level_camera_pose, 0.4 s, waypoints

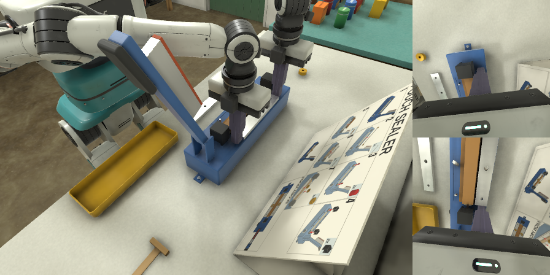R 45 500 436, 0 100 0, 79 0 -62, 0. L 176 500 606, 1 100 1, 79 0 -61, 0. Camera 1385, -5 75 66, 100 6 0
R511625359500600500579500438000 L544625401501600501579500439000

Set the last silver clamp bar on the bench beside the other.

R512619360500600500579500439000 L543619401500600500579500439000
